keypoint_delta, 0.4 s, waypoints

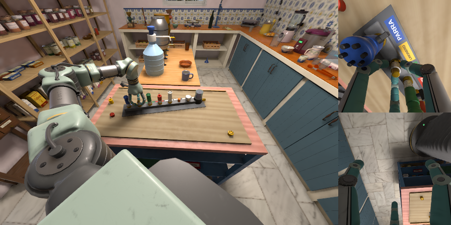R 530 305 -28, 0 100 0, -78 0 62, 142, tips 0 -82 147, 71 41 147, -71 41 147. L -203 498 565, 0 100 0, -14 0 99, 30, tips 0 23 146, 20 -12 147, -20 -11 147. Base. Head 39 46. Camera 573, 0 73 69, 100 0 0

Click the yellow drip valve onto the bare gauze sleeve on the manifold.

R500500500500500500500500500 L494433502500500510501500490t500506500i504498500m496497500 B500500500
